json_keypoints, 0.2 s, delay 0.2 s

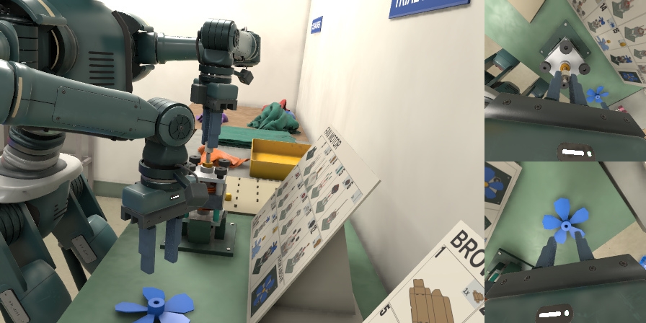R 345 -305 97, 1 1 -100, -48 -88 -1, 36. L 347 -20 219, 0 0 -100, 63 -77 0, 17. Base. Camera 520 -864 421, -12 96 -27, 98 15 11
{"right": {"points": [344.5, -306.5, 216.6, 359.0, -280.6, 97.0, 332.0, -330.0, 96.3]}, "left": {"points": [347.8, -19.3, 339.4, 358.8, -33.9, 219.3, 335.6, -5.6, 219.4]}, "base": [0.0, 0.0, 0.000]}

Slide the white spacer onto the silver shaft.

{"right": {"points": [344.4, -306.3, 216.9, 358.9, -280.4, 97.3, 331.9, -329.9, 96.6]}, "left": {"points": [347.7, -19.3, 316.3, 353.5, -27.5, 196.3, 340.8, -12.0, 196.3]}, "base": [-0.1, -0.1, 0.000]}
